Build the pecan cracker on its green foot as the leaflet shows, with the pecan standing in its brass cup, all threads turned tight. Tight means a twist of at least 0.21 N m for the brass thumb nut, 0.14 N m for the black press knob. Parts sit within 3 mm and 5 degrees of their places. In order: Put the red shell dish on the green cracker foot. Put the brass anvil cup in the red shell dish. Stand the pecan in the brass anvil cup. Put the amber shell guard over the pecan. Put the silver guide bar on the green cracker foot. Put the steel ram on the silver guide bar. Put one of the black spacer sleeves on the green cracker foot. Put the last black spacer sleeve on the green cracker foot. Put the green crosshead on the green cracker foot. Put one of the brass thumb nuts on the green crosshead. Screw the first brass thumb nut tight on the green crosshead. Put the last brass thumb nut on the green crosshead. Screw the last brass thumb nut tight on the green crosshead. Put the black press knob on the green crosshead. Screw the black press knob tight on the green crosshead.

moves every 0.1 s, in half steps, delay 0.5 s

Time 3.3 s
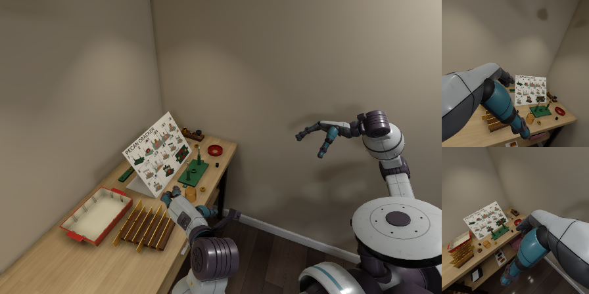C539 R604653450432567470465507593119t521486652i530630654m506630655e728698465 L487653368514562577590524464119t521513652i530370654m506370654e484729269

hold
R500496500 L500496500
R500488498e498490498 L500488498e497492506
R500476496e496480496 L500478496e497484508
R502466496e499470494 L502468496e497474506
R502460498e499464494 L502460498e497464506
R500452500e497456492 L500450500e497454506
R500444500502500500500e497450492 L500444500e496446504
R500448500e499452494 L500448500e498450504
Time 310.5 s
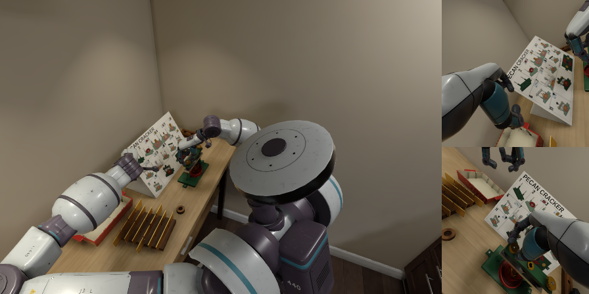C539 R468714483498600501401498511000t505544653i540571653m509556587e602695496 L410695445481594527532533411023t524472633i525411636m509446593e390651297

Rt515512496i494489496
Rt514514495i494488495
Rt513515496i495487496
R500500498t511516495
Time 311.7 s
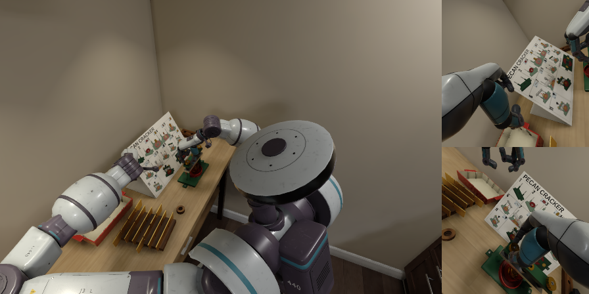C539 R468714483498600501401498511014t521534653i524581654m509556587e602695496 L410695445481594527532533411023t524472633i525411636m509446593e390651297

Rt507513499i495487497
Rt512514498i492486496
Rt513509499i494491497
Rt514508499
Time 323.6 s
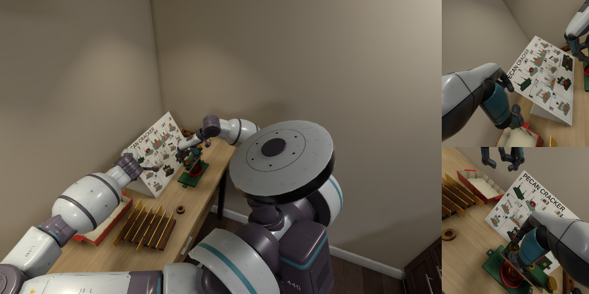C539 R468714483500600500401500511010t522537653i523580654m509554590e601696496 L410696445481594527532533411023t524472633i525411636m509446593e390651297

R500498502500532500500
R500498502500520498500t508528491i504475491m500500496
R502498500502508498500
Rt510528490i504476491m500501497
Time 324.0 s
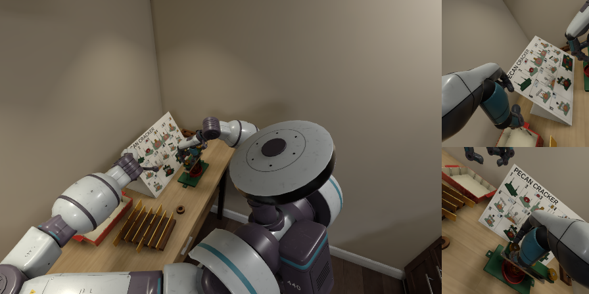C539 R468714483499600499405500530009t519537653i523579654m509554585e600697496 L410695445481594527532533411023t524472633i525411636m509446593e390651297

hold
R502500502500504500500
R502500502500516500500t511528490m500501500
R502498500500526500500
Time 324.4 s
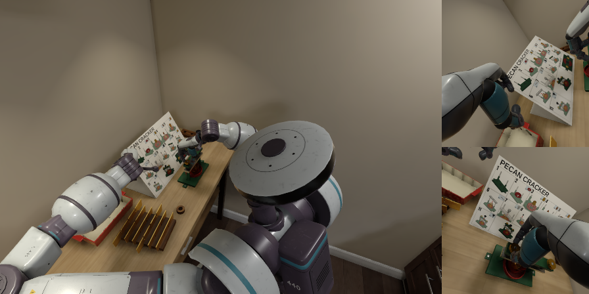C539 R468714483500600499412500547009t516537653i523579654m509554581e598698496 L410695445481594527532533411023t524472633i525411636m509446593e390651297

R502498502500520498500
Rt513528491
hold
hold
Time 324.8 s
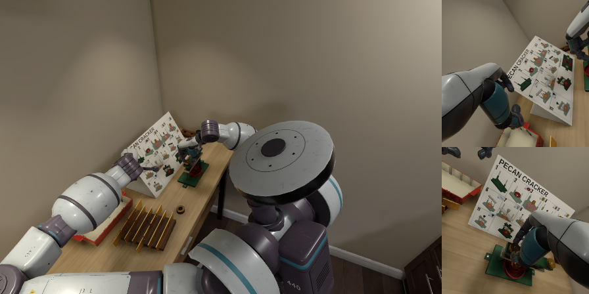C539 R468714483499600500413500549009t516537652i524579654m509555579e598698496 L410695445481594527532533411023t524472633i525411636m509446593e390651297

R500500498
hold
hold
hold
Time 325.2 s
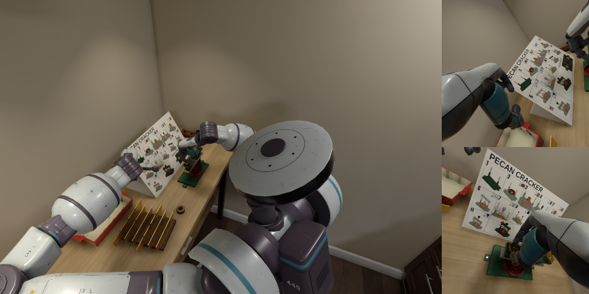C539 R468714484500600500419500558010t518537653i523579654m509556579e595699496 L410696445481594527532533411023t524472633i525411636m509446593e390651297

Rt506524492i503480493
Rt502510498i501491498
Rt500499500i500501500
hold
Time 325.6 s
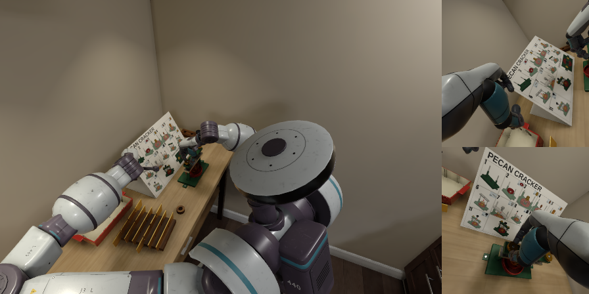C539 R469714485500600500419500559009t522538653i523579654m509556579e596699496 L411695445481594527532533411023t524472633i525411636m509446593e390651297

Rt501500500
Rt501500500i500500499
Rt502499500i500501500
Rt501494499i499505500m500499503
Rt501493500i499507501m500499507
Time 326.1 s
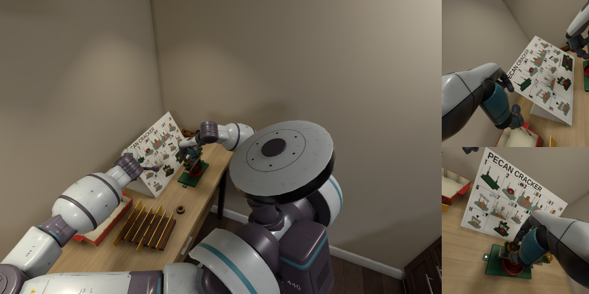C539 R469714484500600500419500559012t520536653i523580654m509556579e595699496 L410696445481594527532533411023t524472633i525411636m509446593e390651297

Rm500500507
Rt500498500i500502500m499500508
Ri500499500m499500507
Rt500501500m500500503
Rm500500503
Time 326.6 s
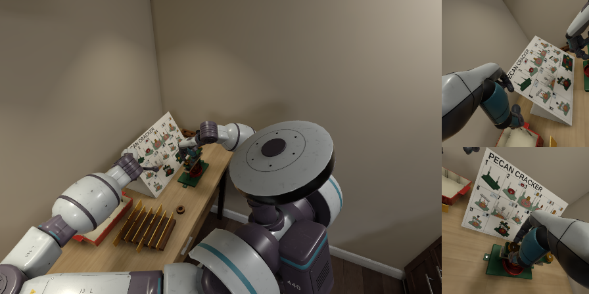C539 R468714484500600500419500559015t521533653i523583654m509556579e595699496 L410696445481594527532533411023t524472633i525411636m509446593e390651297

Rm500500502
hold
R498500498500492500500
R498500498500482500500m500500501
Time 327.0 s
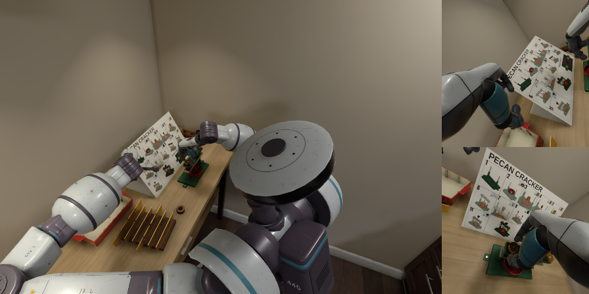C539 R468714484500600500419500559022t522528653i522588654m508555589e595699496 L410696445481594527532533411023t524472633i525411636m509446593e390651297

R498500498500474502500
R500500498500470502500
R502500500500470500500
R500500502498470500500
R498500502498468500500
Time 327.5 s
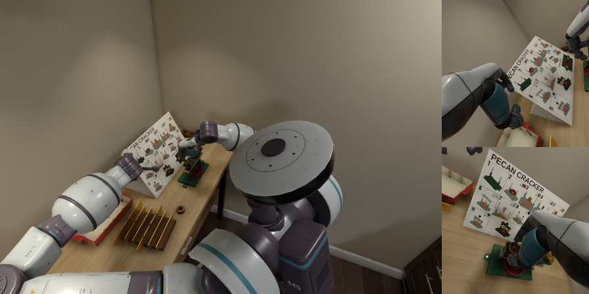C539 R468714483500600500416500555021t522529653i522587655m509554592e595699496 L410696445481594527532533411023t524472633i525411636m509446593e390651297

R500500500500468500500
R500500500500474502500
R500500500498480502500
R502500500498488500500
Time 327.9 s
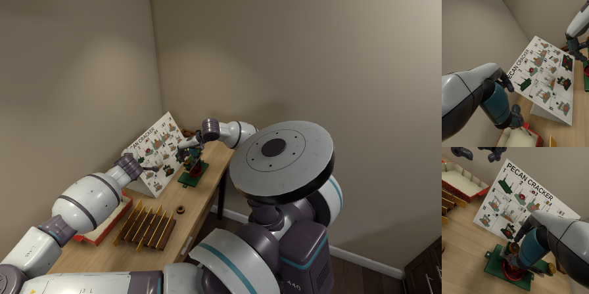C539 R468714483500600500406500535021t522529653i522587655m509554593e599697496 L410695445481594527532533411023t524472633i525411636m509446593e390651297

R500498502500496500500
hold
R500500500
hold
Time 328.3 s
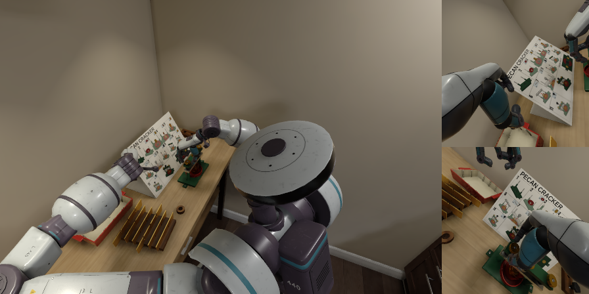C539 R468714483500600500401500514021t522529653i522587655m509554593e601696496 L410696445481594527532533411023t524472633i525411636m509446593e390651297

hold
Rt500502500i500498500
R500502498t500506500i501494500
R500502498500500498500t500509500i501491500
Rt499511500i501489500
Rt500501499i500498499m500500499
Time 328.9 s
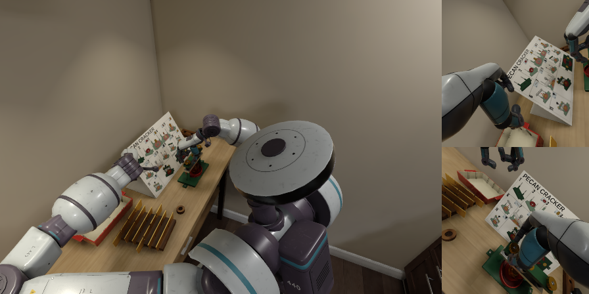C539 R468714483500600500401500511021t522529653i522587655m509554593e601696496 L410695445481594527532533411023t524472633i525411636m509446593e390651297

Rt501511496i502488496m500500497
Rt502522492i504477491m500499496
R500500500500502500500t503527491i505473490m500500496
R500498500500514500500t503527491i505472490m500500496
R500498502500526500500m500500496
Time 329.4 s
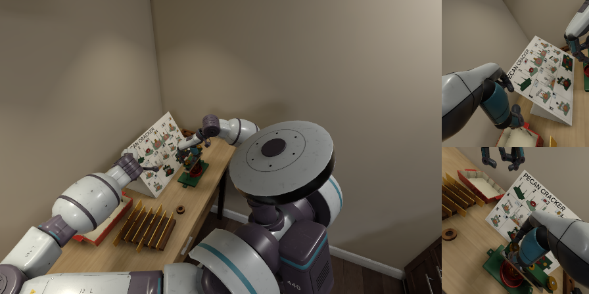C539 R468714483500600500401500511012t522536653i523581655m509554593e601696496 L410695445481594527532533411023t524472633i525411636m509446593e390651297

R500498502500532500500t503524492i503476492m500500496
R502498500500534500500t503518495i500483495m500500496
R502498500502534500500t504514496i500487496m500500496
R500498500502532500500i500486496m500500496e486500503
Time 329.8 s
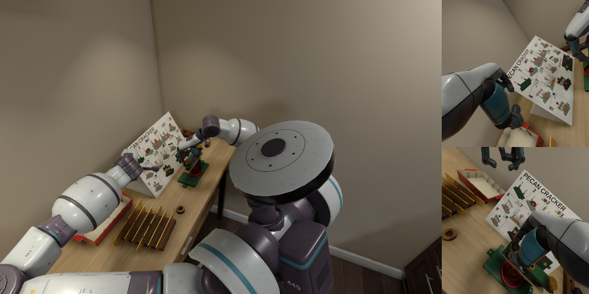C539 R468714483500600500401500511009t522537652i523580654m509554590e601696496 L410696445481594527532533411023t524472633i525411636m509446593e390651297

R500500500500520500500t506516496i502484495m500500496
Rt506519495i502481494m500501497
Rt507522493i503479493
Rt508525492i504476492m500501499
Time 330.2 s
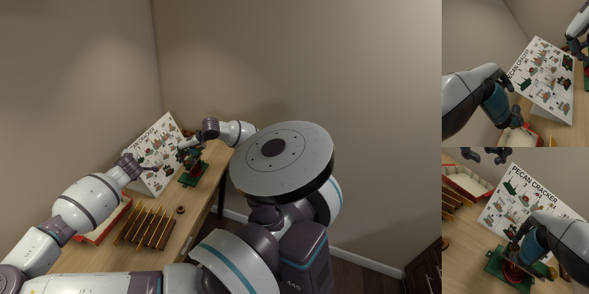C539 R468714483500600499406501533009t519537652i525579654m509554584e599698496 L410695445481594527532533411023t524472633i525411636m509446593e390651297

R500500500500504500500t508528490i504474490
R500500498500514500500
R500500498500526498500t509528490
R500498500500532498500t510527491
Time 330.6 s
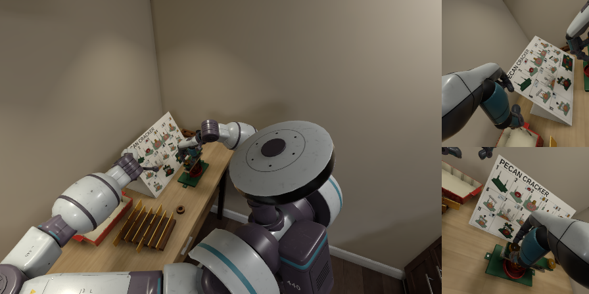C539 R468714483500600499412500547010t519537652i524579654m509555579e598698496 L410695445481594527532533411023t524472633i525411636m509446593e390651297

R500498500500532500500
R502500500502520500500
R502500500502508498500t514528491
hold
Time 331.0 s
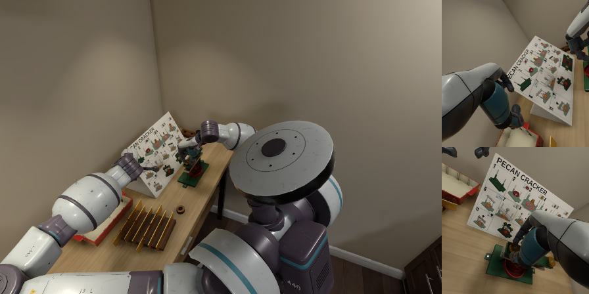C539 R468714483500600499415500553009t517537652i524579654m509556578e597698496 L410695445481594527532533411023t524472633i525411636m509446593e390651297

hold
Rt512521494i502481494
Rt504507498i500493498
Rt500499500i500501500
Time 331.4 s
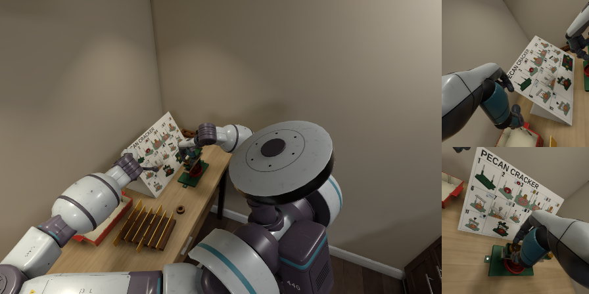C539 R468714483499600499425500566009t515537652i524578654m509556578e593700496 L410696445481594527532533411023t524472633i525411636m509446593e390651297

hold
Rt500499500
Ri500500499
Rt501497500i500502500
Rt502494500i499505500m500499504
Rt504495501i498506500m500500507
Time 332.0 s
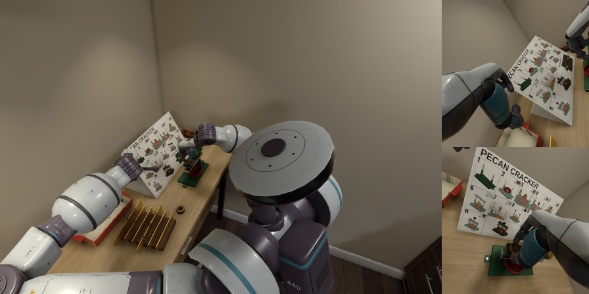C539 R468714483500600500426500567012t515536652i524581654m509556578e592700496 L410696445481594527532533411023t524472633i525411636m509446593e390651297

Rt504497501m500500507
Rt504499501i499501500m500500508
Rm500500507
Rm500499505
Rt501500500m500500503
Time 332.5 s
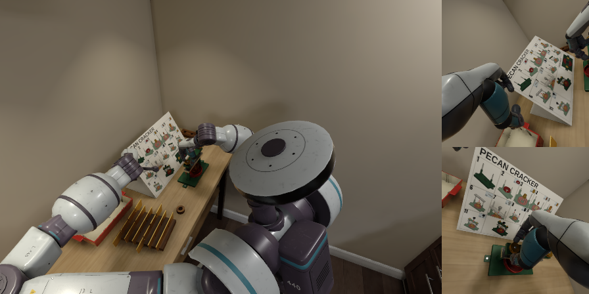C539 R468714483500600500426500567018t516531652i524585654m509555580e592700496 L410696445481594527532533411023t524472633i525411636m509446593e390651297

Rm500500502
R500496500
R500478500
R500456504
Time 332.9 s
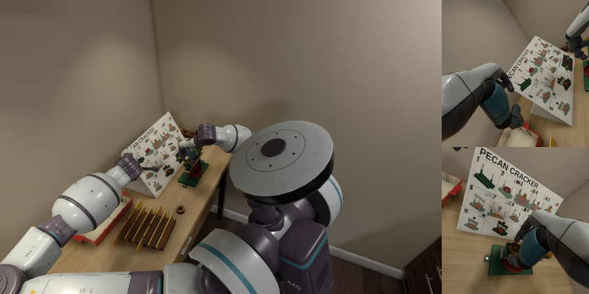C539 R468714483500600500426500567021t520529653i522587654m509555590e592700496 L410696445481594527532533411023t524472633i525411636m509446593e390651297

R500434518
R502426538t500497500i499502500
R506442565506502505500t500494500i499506500e515464511
R508468585513506511500t500494500e540476504
R511492595519508516500e556490497
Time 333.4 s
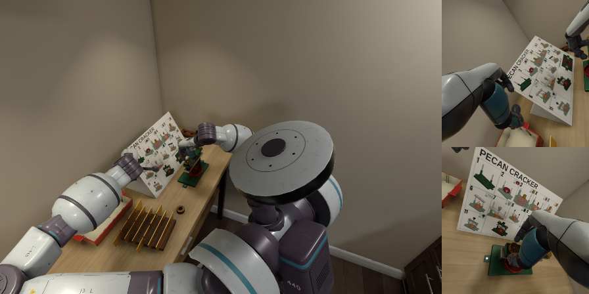C539 R468712483500600500426500567021t521529653i522587654m509554592e591699496 L410696445481594527532533411023t524472633i525411636m509446593e390651297

R511504599522508518500
R511518601520508518500
R511520601520508518500
R511526601519508516500
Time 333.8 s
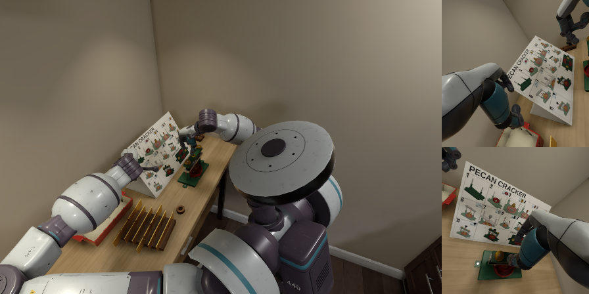C539 R468698491499600501426498567024t521527653i522589654m509555593e591693499 L410696445481594527532533411023t524472633i525411636m509446593e390651297

R509530601517508514500
R508532605506508505500e518500496
R506530605494508497500e494494503
R504528607487508493500e475494508
